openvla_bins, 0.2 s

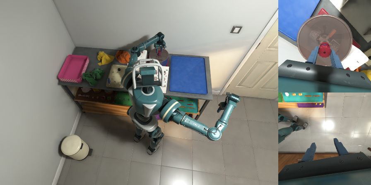R 683 151 1396, 3 52 85, 100 -9 1, 60. L 216 -442 1836, 4 53 85, -95 28 -13, 39. Base. Camera 1578, -4 -52 -85

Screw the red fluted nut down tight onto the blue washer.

128 128 128 128 128 128 139 127 128 127 128 128 128 125 128 128 128
